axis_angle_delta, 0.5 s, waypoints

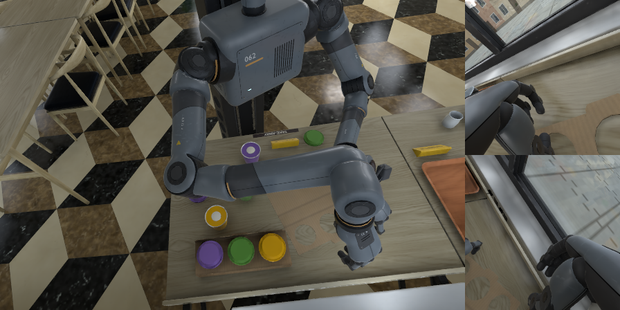R 608 -121 274, -34 5 -94, 94 -1 -34, 38, tips 17 20 123, 26 74 125, 6 74 124, -15 74 121. L 587 67 26, 0 -1 -100, -99 -15 0, 17, tips 17 -23 107, 26 -70 109, 6 -44 75, -13 -40 67. Base. Camera 643 -367 881, -52 19 -83, 50 86 -11

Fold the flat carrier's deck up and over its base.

right position: 0.0 0.0 0.0; gripper: 3.7; thumb: 0.0 0.0 0.0; index: 0.0 0.0 0.0; middle: 0.0 0.0 0.0; ring: 0.0 0.1 0.0
left position: 0.0 0.0 -3.0; gripper: 1.8; thumb: -0.1 0.1 0.0; index: 0.0 0.0 0.0; middle: 0.0 0.0 0.0; ring: 0.0 0.0 0.0
base: 0.0 0.0 0.0
